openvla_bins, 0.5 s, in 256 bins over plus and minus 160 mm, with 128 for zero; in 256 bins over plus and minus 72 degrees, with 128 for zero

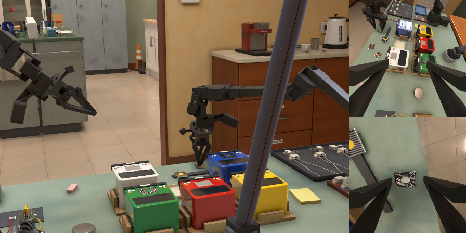R 75 129 1411, 0 97 24, -6 -24 97, 55. L -196 -12 1053, 74 58 34, 36 9 -93, 66. Camera 494, -2 -97 -25

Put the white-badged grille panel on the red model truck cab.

128 135 127 129 128 127 213 128 128 128 128 128 128 255
